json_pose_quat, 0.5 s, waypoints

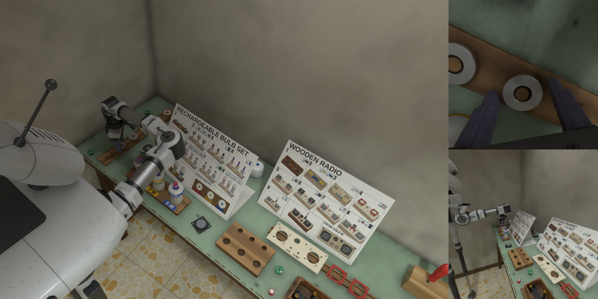R 622 389 33, 0 -1 -100, -76 -64 1, 56. Base. Camera 35 -566 1199, 56 37 -74, 62 -78 7
{"arm": {"position": [0.622, 0.389, 0.033], "rotation": [0.006, 0.907, -0.422, 0.002], "gripper": 0.056}, "base": [0.000, 0.000, 0.000]}

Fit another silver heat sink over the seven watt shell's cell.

{"arm": {"position": [0.622, 0.389, 0.034], "gripper": 0.032}}
